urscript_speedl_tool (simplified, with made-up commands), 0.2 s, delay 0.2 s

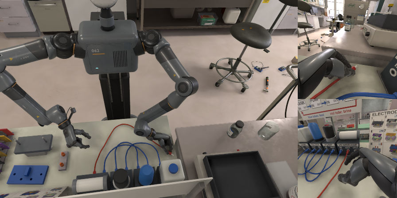R -280 984 470, 67 74 4, 5 1 -100, 19, tips 26 20 124, 26 72 125, 6 40 65, -13 38 59. L 174 1074 475, 35 74 -57, -86 1 -51, 0, tips 28 -38 126, 25 -61 126, 6 -40 65, -13 -38 59. Base. Camera 1937, 5 78 62, 100 -6 0

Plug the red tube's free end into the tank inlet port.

right: speedl(in_tool([0.000, 0.000, 0.000, 0.00, 0.00, 0.00]), a=5)
right: rq_move(203)
right: set_thumb([0.000, 0.000, 0.000])
right: set_index([0.000, 0.000, 0.000])
right: set_middle([0.000, 0.000, 0.000])
right: set_ring([0.000, 0.000, 0.000])
left: speedl(in_tool([0.000, 0.000, 0.000, 0.00, 0.00, 0.00]), a=5)
left: rq_move(218)
left: set_thumb([0.006, 0.029, -0.002])
left: set_index([0.001, -0.013, -0.001])
left: set_middle([0.000, 0.000, 0.000])
left: set_ring([0.000, 0.000, 0.000])
set_base([0.000, 0.000, 0.00])
